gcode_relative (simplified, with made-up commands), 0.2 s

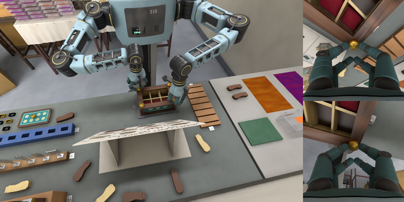R 317 -93 93, -10 -2 -100, 27 -96 0, 20, tips 18 -18 131, 19 18 130, -19 8 128, -19 -7 127. L 463 89 94, 8 6 -99, -59 81 0, 19, tips 19 18 130, 19 -17 130, -19 -8 128, -19 8 127. Base. Camera 840 -119 691, -56 11 -82, 20 98 -1

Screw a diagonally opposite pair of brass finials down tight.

T1 G91 G1 X-0.7 Y-0.5 Z1.0 A0.0 B0.0 C1.0 S20.4
T1 M100 (thumb) -0.3 -6.6 1.5
T1 M100 (index) 0.0 9.9 3.6
T1 M100 (ring) 0.0 -1.1 0.1
T2 G91 G1 X-0.4 Y0.2 Z0.0 A0.0 B0.1 C1.3 S19.5
T2 M100 (thumb) -0.2 5.6 1.4
T2 M100 (index) -0.5 -9.9 2.9
T2 M100 (middle) 0.0 -1.2 0.0
T2 M100 (ring) 0.0 1.2 0.0
